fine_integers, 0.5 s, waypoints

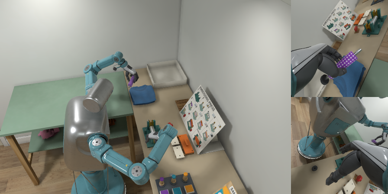R 444 -230 177, 0 0 -100, -57 82 0, 96, tips 15 -12 123, 24 106 124, 7 106 126. L 416 400 230, -1 1 -100, -90 43 1, 27, tips 15 -26 124, 24 -68 125, 6 -68 125. Base. Camera 218 -1194 1423, 14 75 -65, 98 -21 -3
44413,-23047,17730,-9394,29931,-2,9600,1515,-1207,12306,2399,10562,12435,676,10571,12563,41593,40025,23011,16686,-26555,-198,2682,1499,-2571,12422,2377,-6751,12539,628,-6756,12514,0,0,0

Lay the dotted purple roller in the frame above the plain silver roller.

44412,-23056,17729,-9391,29928,7,9600,1529,-1178,12316,2430,10623,12445,641,10529,12551,45087,20978,19089,19418,-24772,-165,1226,1724,-5090,11607,2233,-5544,12221,544,-5421,12028,16,4,0
